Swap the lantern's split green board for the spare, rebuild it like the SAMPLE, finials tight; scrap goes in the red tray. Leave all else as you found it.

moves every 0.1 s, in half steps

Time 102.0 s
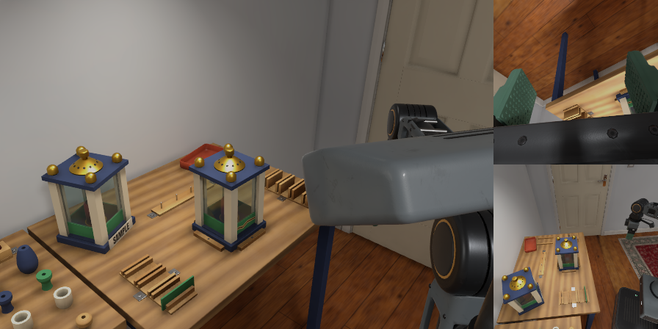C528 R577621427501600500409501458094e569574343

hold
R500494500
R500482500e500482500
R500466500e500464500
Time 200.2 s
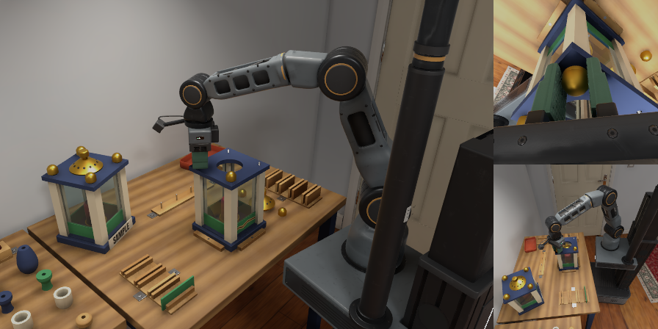C528 R473631493500600500484500599025e552562470

R502500501502426501500
R502500501502392501500
R500500500502380501500
R500500500500378500500
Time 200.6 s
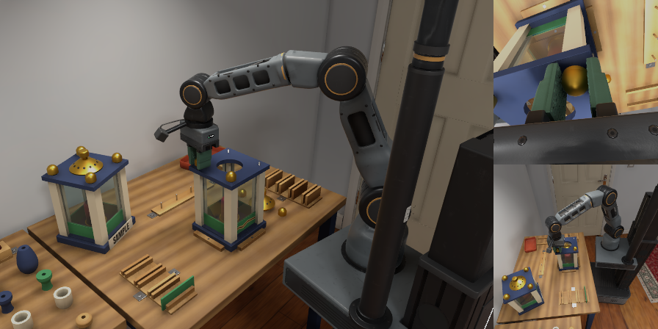C528 R473631493499600500425500566025e552562470

R500500500502378501500
R501500498502378501500
R503500499502378501500
R503500499502378501500
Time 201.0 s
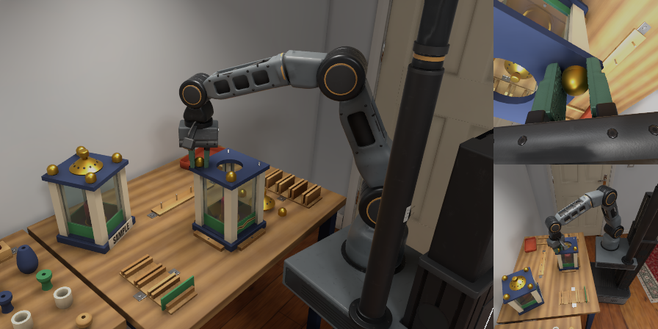C528 R472631493500600500402500482025e552562470

R503500499502378501500
R503500499500378500500
R503500499500378500500
R503500502500380500500
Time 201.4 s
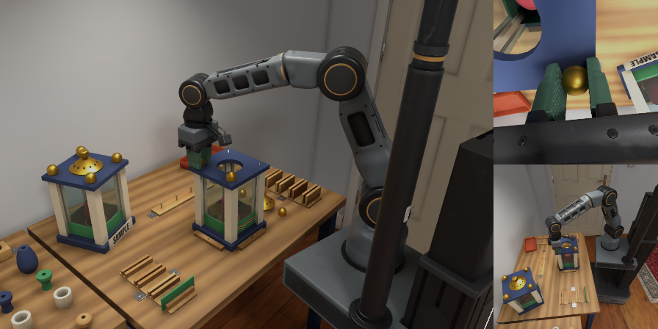C528 R472631493500600500453500412025e552562470

R503500502502380501500
R503500502502378501500
R504500500502378501500
R503500502500378500500
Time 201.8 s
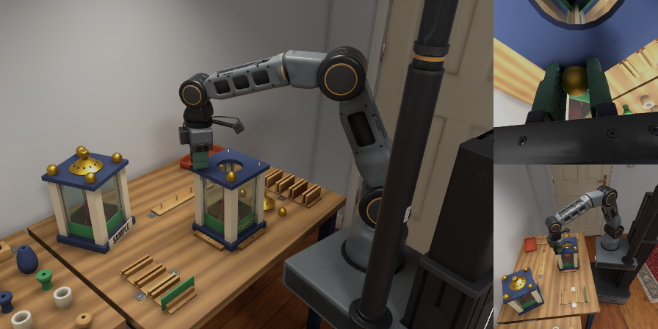C528 R472631493499600500539500408024e552562470

R503500502503378499500
R503500502503380499500
R503500502502380501500
R503500502502378501500
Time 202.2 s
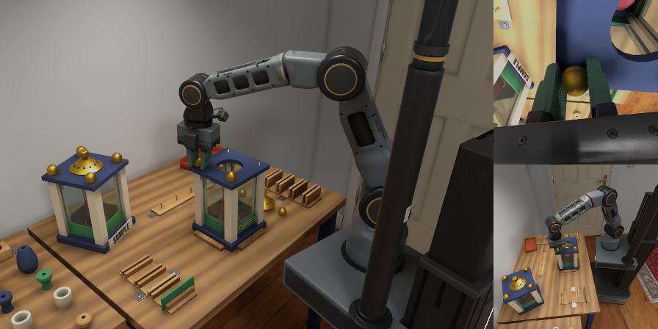C528 R473631493500600500596500472024e552562470

R502500504502378501500
R501500503502378501500
R501500503502378501500
R501500503502406501500
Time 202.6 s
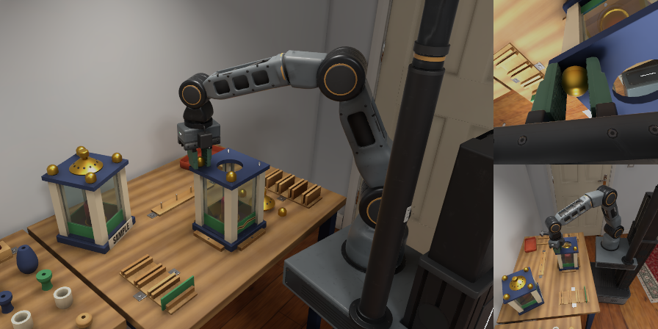C528 R473631493500600500581500558024e552562470

R501500503501454503500
hold
hold
R501500503500500500510
R501500503500500500509
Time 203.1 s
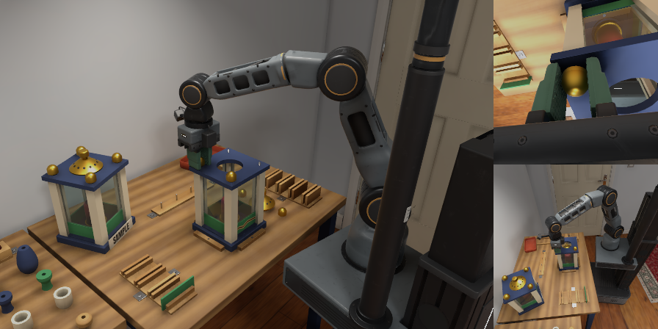C528 R473631493500600500567500574024e552562470

hold
hold
hold
hold
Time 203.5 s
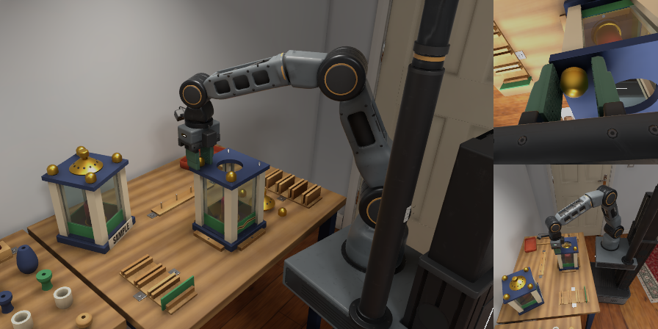C528 R473631494500600500567500574033e552562470

R500500500500510500500
R500500500500550500500
R500500500500594500500
R500500500500616500500
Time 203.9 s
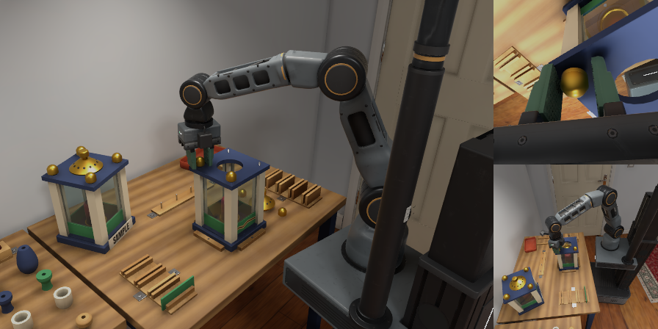C528 R473631494500600500593500536033e552562470

R500500500498620499500
R500500500498622499500
R500500500498622499500
R500500500500622500500
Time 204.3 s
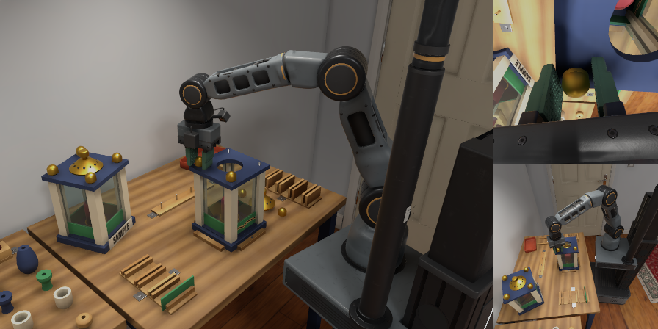C528 R473631493500600500586500449033e552562470

R500500500500622500500
R500498500498622499500
R500498500498620499500
R500500500498620499500
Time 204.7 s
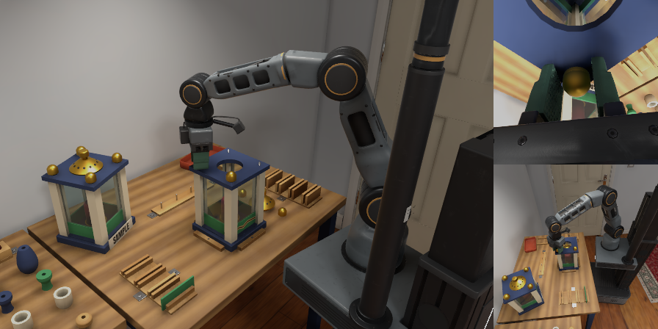C528 R473631493500600500514500401033e552562470

R500500500500620500500
R502500501500622500500
R500500500498622499500
R500500500498622499500
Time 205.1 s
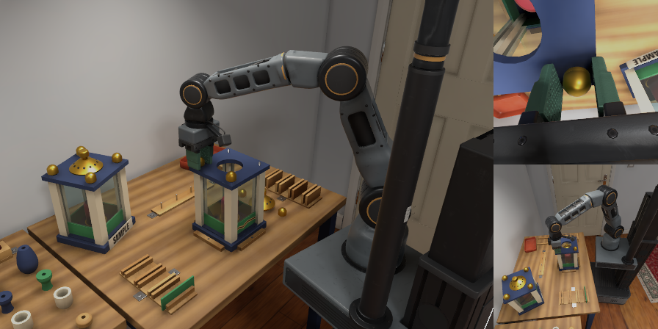C528 R473631493500600500432500427033e552562470

R500500500498622499500
R500500500498620499500
R500500500500620500500
R500500500500622500500
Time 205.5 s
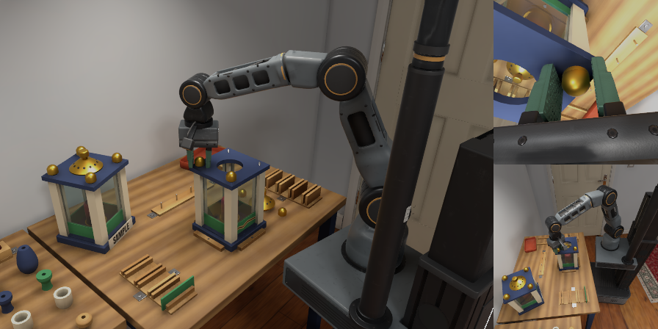C528 R473631493500600500400500507033e552562470

R500500500498622499500
R500500500498622499500
R500500500500622500500
R502500501500620500500
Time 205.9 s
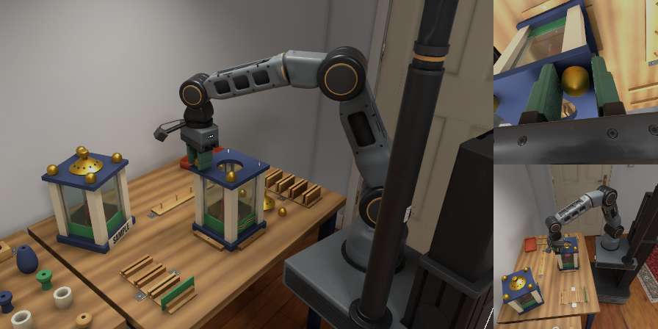C528 R473631493500600500444499583033e552562470

R502500501498612499467
R500500500498572499500
R500500500500528500500
R500500500
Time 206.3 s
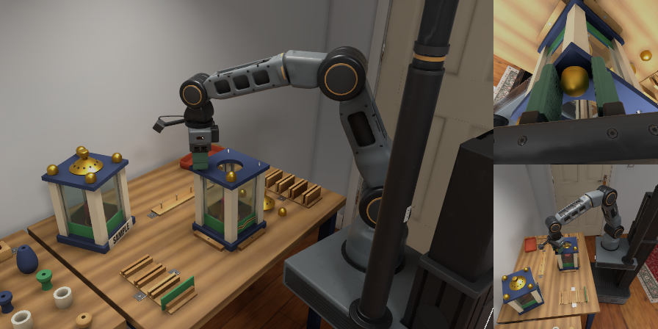C528 R473631493500600500484500599028e552562470

hold
hold
R500498500500490500500
R500498500502450501500
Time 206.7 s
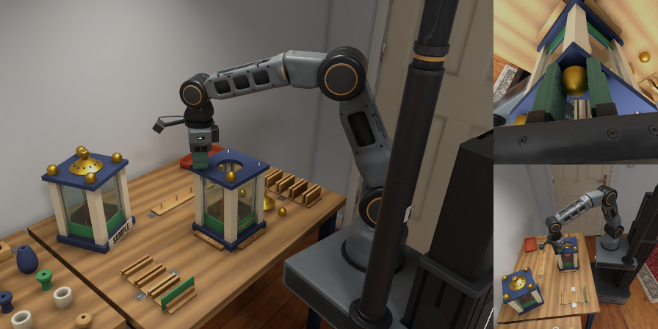C528 R473631493500600500477500597024e552562470

R500498500502406501500
R500498500502382501500
R500498500502378501500
R500498500502380501500
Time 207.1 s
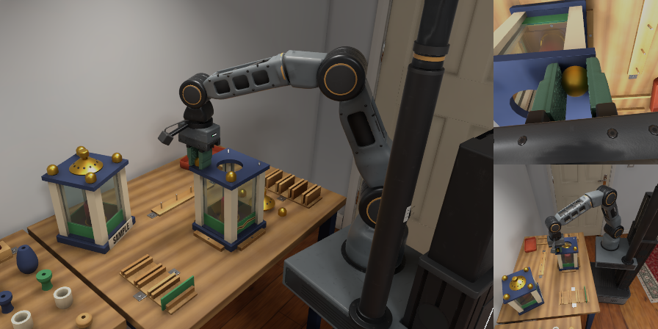C528 R473631493500600500412500547024e552562470

R500498500502380501500
R500498500502378501500
R502498501501378503500
R503498499501378503500
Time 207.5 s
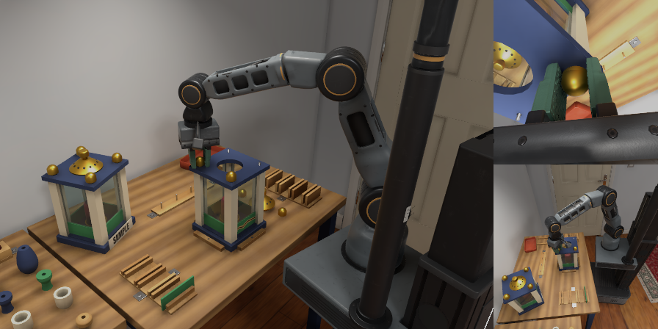C528 R473631493501600500408501461024e552562470

R503500499501378503500
R503500499501378503500
R502500501499378502500
R502500501499380502500
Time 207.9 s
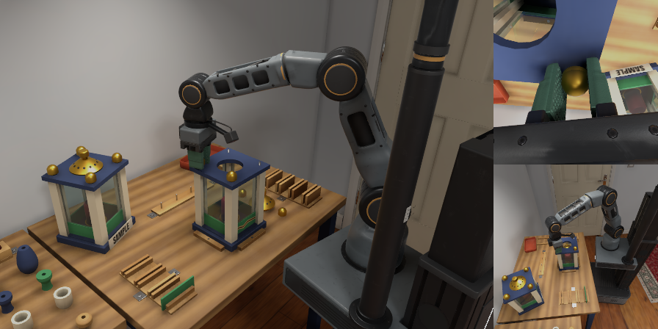C528 R472630493500600500473500404024e552562470

R502500501500380500500
R502500501500378500500
R503500502500378500500
R503500502499380502500
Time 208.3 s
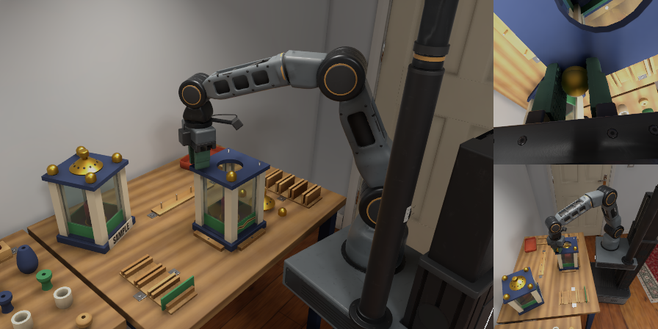C528 R472631493500600500559500419024e552562469

R503500502500380500500
R502500501500378500500
R502500501502378501500
R502500504502380501500
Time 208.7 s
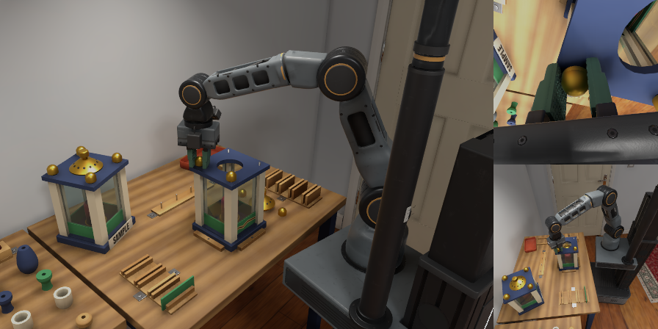C528 R473631493500600500600500495024e552562469

R502498504502378501500
R501498503501378503500
R501500503501386503500
R501500503501428503500
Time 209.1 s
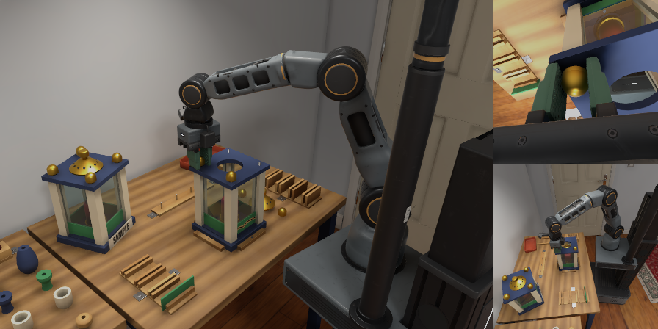C528 R473631493500600500571500571024e552562469

hold
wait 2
R501500503499500502510
R501500503499500502509
hold
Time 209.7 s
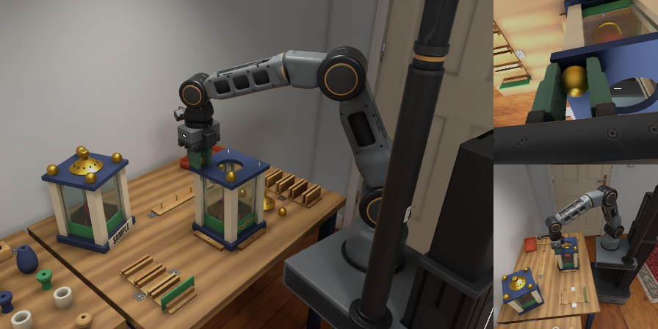C528 R473631493500600500567500574028e552562469

hold
R500498500500502500500
hold
R500500500500528500500
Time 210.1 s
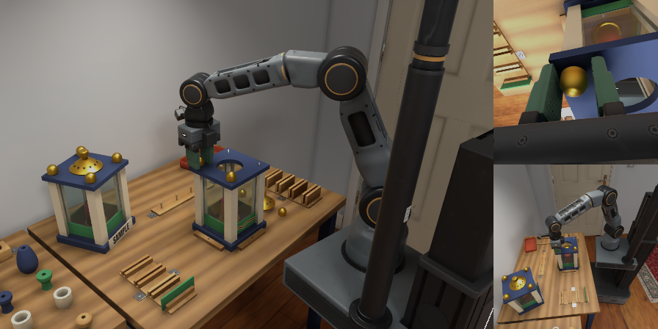C528 R473630494500600500568500574033e552562470

R500500500500574500500
R500500500498608499500
R500500500498620499500
R500500500500622500500
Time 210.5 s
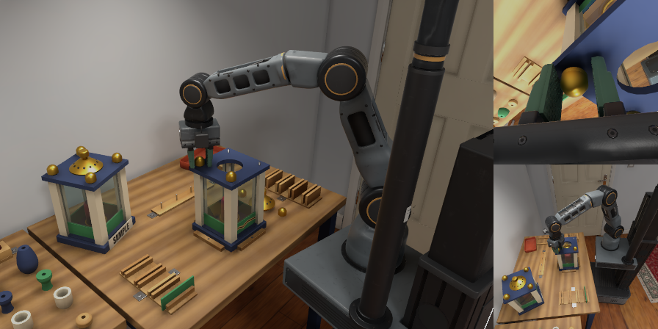C528 R473630493500600500599500514033e552562470

R500500500500622500500
R500500500498622499500
R500500500498620499500
R500500500498620499500
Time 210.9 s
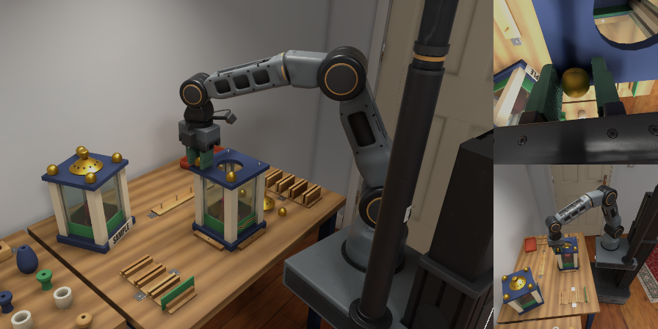C528 R473631493500600500573500431033e552562470

R500500500500622500500
R500500500500622500500
R500500500498622499500
R500500500498620499500
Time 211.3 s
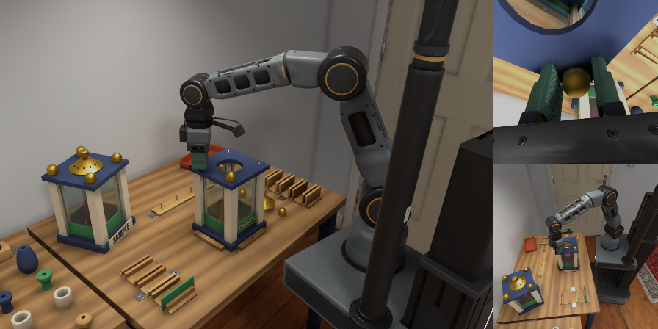C528 R473631493499600500492500400033e552562469

R500500500498620499500
R500500500498622499500
R500500500498622499500
R500500500500620500500
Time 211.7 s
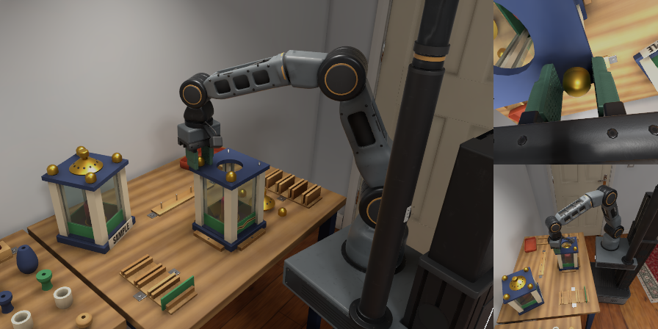C528 R473631493500600500417500444033e552562470

R500500500500620500500
R500498500498622499500
R500500500498622499500
R502500501498622499500
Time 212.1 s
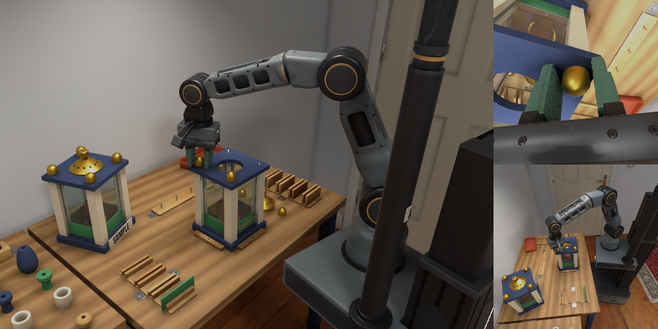C528 R473630493500600500405500530033e552562470

R502500501500622500500
R500500500500622500500
R500500500498620499500
R500500500498594499467
